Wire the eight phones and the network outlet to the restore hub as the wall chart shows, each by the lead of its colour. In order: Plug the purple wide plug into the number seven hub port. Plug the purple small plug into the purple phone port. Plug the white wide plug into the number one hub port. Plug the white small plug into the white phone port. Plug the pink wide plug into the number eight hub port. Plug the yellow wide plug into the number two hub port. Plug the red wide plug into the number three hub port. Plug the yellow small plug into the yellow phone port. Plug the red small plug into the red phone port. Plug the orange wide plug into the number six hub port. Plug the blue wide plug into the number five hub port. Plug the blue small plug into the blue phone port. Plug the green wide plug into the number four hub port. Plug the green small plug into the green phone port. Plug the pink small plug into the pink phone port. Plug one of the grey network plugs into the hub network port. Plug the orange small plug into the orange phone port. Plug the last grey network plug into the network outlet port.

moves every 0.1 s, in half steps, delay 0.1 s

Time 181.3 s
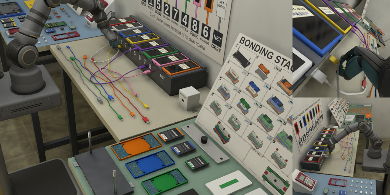C533 R461696665512598518550510414000t513533591i516544593m505538552e400616619

hold
R505498503
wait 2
R508498507502500497500
R513500510504500493500
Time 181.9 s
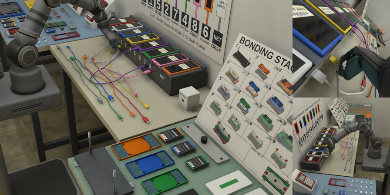C533 R461696665511598518549510414000t513533591i516544593m505538552e401616619

R517500511505498491500
R520500513505498491500
R523498515
R522500514
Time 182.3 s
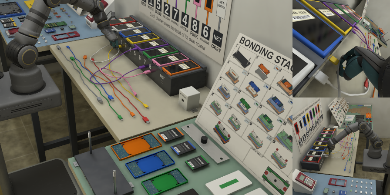C533 R463696666515597520550510414000t512533591i516545593m505538552e400616620

R520498513
hold
R514498508
R508498502
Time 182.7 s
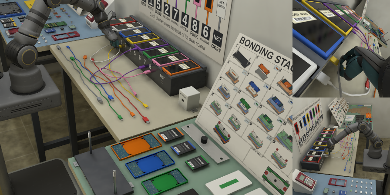C533 R463696667515597520549510414000t510533590i515545593m505538552e401617620

R507498499
R505500498
R504500497
R505500498
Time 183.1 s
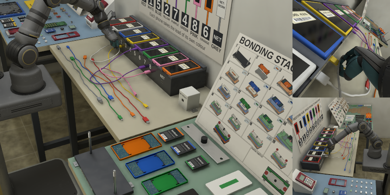C533 R463696666516597521550510414000t510533591i516545593m505538552e400616619

hold
hold
R510500503498500499500
R512500507497500498500
R515500510496500495500
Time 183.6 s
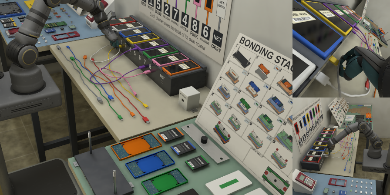C533 R463696666516597520550510414000t510533591i516545593m505538552e400616620

R518500512496500495500
R522500514
R523500517
R523500515
